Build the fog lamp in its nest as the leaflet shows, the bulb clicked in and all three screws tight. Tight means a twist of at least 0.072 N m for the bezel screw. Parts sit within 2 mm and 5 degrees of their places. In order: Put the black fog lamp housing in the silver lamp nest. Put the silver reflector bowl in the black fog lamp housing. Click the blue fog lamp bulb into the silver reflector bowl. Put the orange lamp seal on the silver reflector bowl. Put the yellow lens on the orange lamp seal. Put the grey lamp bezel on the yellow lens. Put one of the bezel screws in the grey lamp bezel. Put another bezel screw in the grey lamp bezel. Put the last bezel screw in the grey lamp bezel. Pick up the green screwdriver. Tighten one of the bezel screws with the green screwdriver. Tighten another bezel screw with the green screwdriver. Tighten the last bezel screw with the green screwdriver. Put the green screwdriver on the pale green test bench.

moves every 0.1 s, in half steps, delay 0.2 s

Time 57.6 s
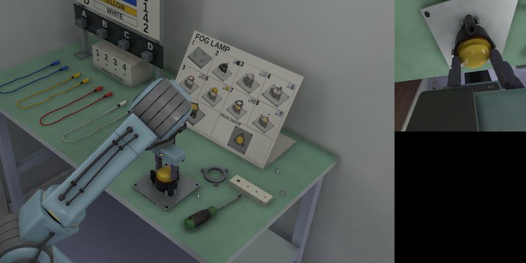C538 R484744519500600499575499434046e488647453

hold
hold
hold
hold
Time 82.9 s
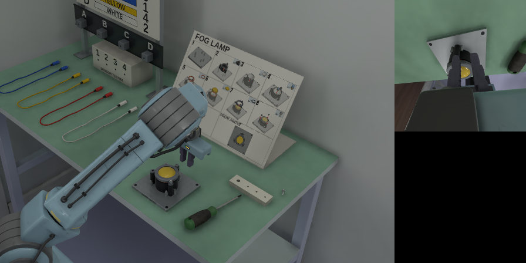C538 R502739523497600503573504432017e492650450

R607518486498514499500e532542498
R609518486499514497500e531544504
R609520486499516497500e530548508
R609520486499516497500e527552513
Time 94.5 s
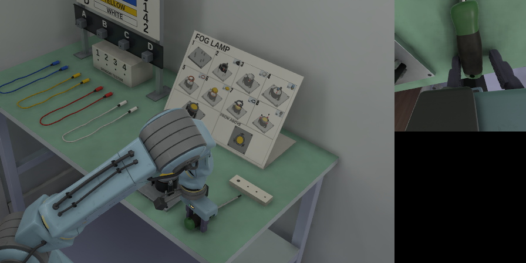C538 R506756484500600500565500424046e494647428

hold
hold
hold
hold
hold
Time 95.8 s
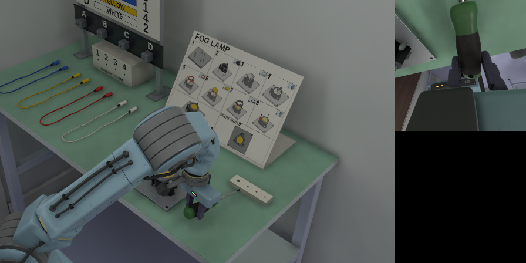C538 R505744483490599489569499428032e491644427

R516434494456460530500e471498600
R524440501456456527500e474508603
R528448507456454521500e480520595
R531456515455450514500
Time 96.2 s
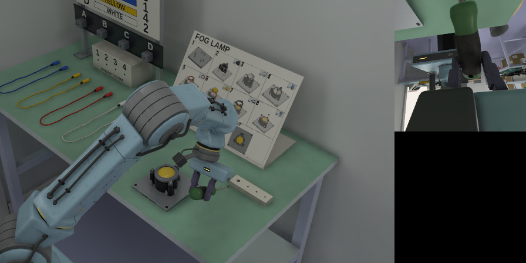C538 R507728481475587457585498447032e485641443

R530458526453442510500
R526460537450436507500
R520466545451432500500
R510472552452430494500
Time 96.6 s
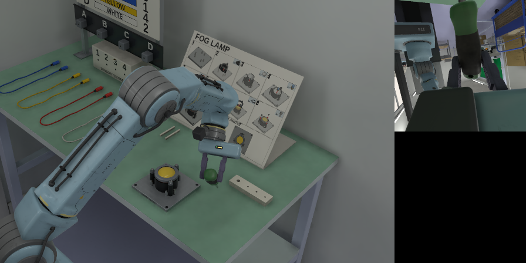C538 R513717484488564424599498483032e480645463

R498476555455428487500
R486484556459428484500e440496546
R477492551464434482500
R474500543473442482500
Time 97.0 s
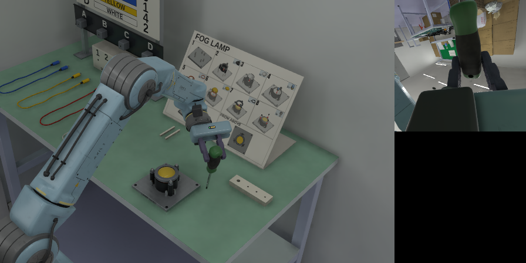C538 R515711495533534412594498535032e467648481

R475508532480456486500
R484514519488474492500
R494518508494488495500
R498516504
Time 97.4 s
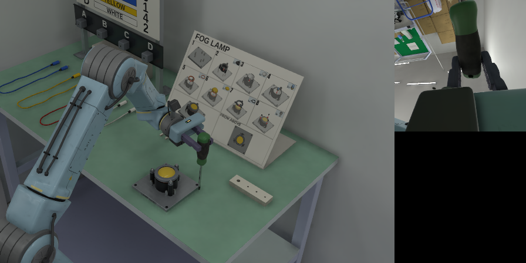C538 R510711504571509430570499571032e457647487

R500510500
R500506500
hold
hold
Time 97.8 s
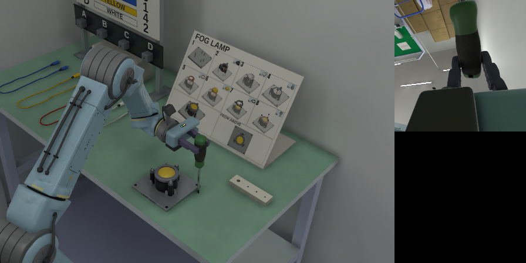C538 R509714506575506434566500575032e457649490

R500502500499500502507
hold
R500502500501500503500
R500504500505500507500
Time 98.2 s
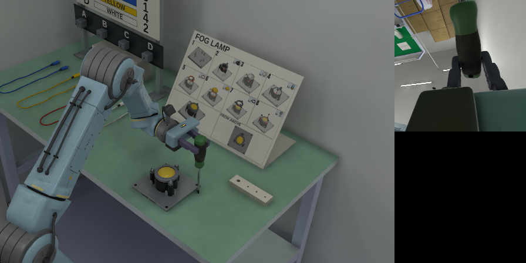C538 R509714506575505434566500575033e457649490

R500504500511500514506
R500508500520500523500e528478460
R500510500527500531500e537474447
R500510500529500536500e535472442
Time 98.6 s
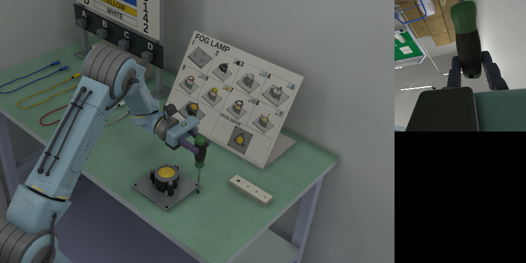C538 R509715506574514434566499575033e458648487

R497512501528500538500e534474439
R497512501529500536500
R497512501531500537500
R497512501532500540500
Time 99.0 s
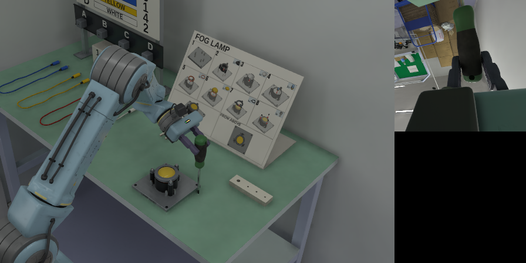C538 R509716506567545441566499575033e465642475

R497510501530500539500
R496510503530500539500
R496508503530500539500e535494437
R497508501533500538500
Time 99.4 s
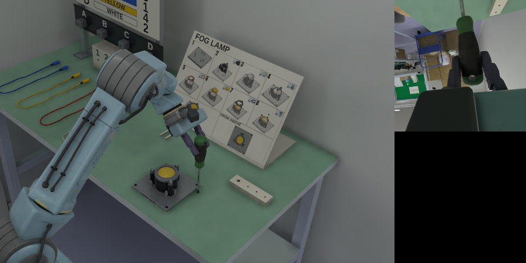C538 R509717506551573456566499575032e471637462

R496508500533500538500
R495508502530500539500
R496508503530500539500
R496506503531500537500
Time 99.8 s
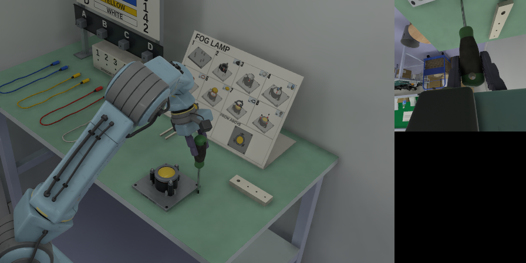C538 R508718507529592476566499575032e477636449

R495506502526500533500e542524445
R497506501519502525500
R497506501512502517500
R497504501505500509500
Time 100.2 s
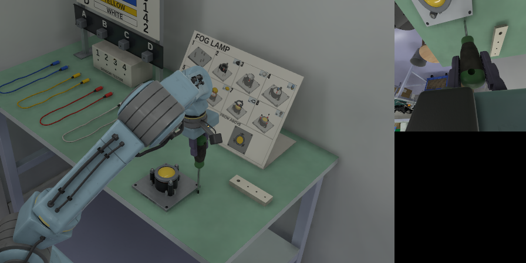C538 R507718508507600496566499575032e484638437

hold
hold
R498494499501500503490
R498480499
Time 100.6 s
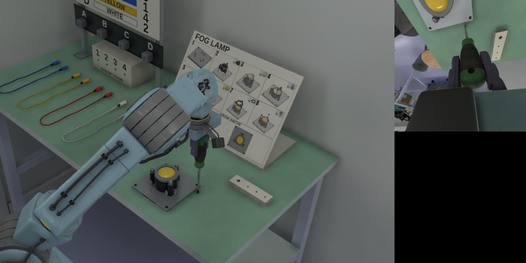C538 R507719508502600499566499575031e487640434

R500458500
R500442500
R500434500
R500434500
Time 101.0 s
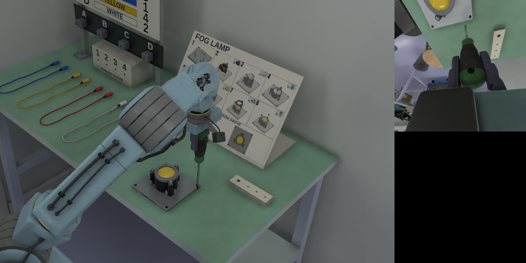C538 R507712508501600500566499575031e485639433

R500452500
R500472500
R502486501
hold
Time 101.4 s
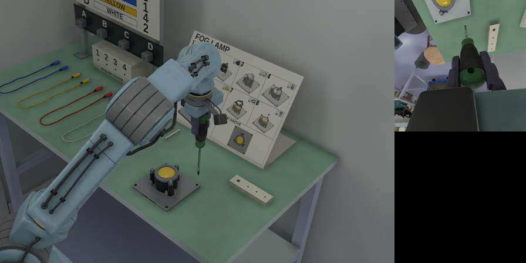C538 R507700508501600500566499575031e480634432

hold
hold
R489500495500494500500
R477500489502488501500e496494480
R457500483502478501500
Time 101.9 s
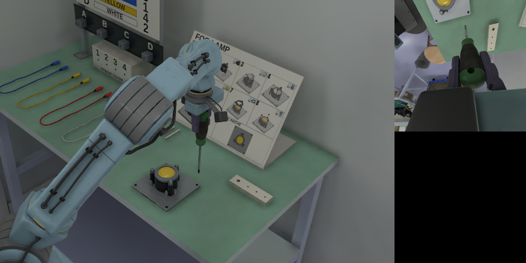C538 R507699508501600500566500575031e479634432

R443502479502470501500
R438506481500468500500
R444508482500466500500
R469508491499466502500
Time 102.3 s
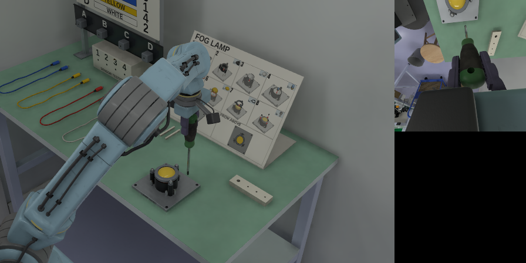C538 R498699504500600501553499585031e476631427

R488506497499470502500
R496506498500482500500
hold
R500498500500498500500
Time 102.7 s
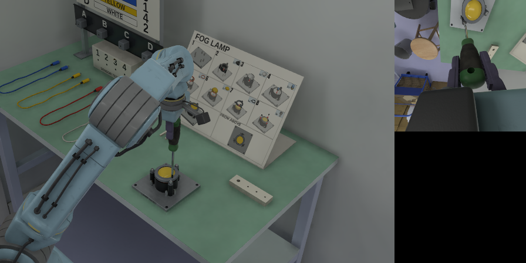C538 R491701502500600501531500595031e474629424

hold
hold
R500504500
R500508500
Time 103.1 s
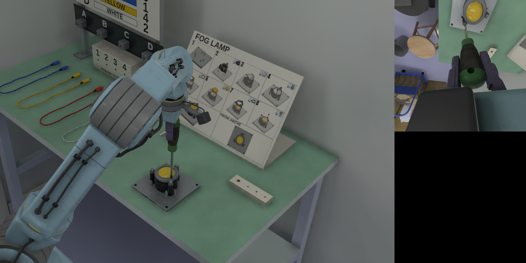C538 R490701502500600501528500596031e474629424

R501510498
R501508498
R500508500
R499508502500508500500
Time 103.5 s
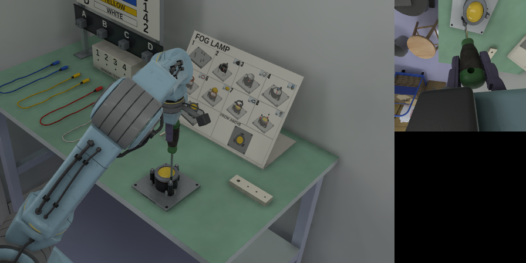C538 R490703502500600501528499596031e475630424

R493506501501544498500e489494504
R489506504501584498500
R490506506500600500500
R491506509500604500500
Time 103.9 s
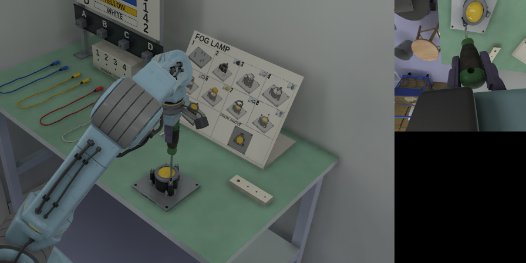C538 R490704502500600501542499591031e474629425

R491504513498604499500
R493504514498606499500e472488531
R497504514498604499500e480492528
R500504513500606500500
